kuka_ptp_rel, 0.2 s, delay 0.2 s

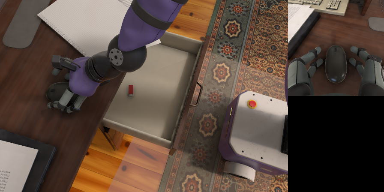R joints -9 60 25 92 39 -24 38, 705 295 778, 69 26 -68, 36 -93 0, 76, tips 18 -46 147, 18 46 146, -18 46 146, -18 -46 146. Torso joints 484. Camera 417 459 1347, 13 -36 -93, -94 -33 0

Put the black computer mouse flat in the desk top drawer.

PTP_REL {A1 0.01, A2 0.02, A3 0.01, A4 0.03, A5 -0.05, A6 -0.03, A7 0.04}
GRIP(68.2)
SET_thumb({thumb_x 0.0, thumb_y 5.9, thumb_z 0.0})
SET_index({index_x 0.0, index_y -6.3, index_z 0.0})
SET_middle({middle_x 0.0, middle_y -6.4, middle_z -0.1})
SET_ring({ring_x 0.0, ring_y 6.1, ring_z -0.3})
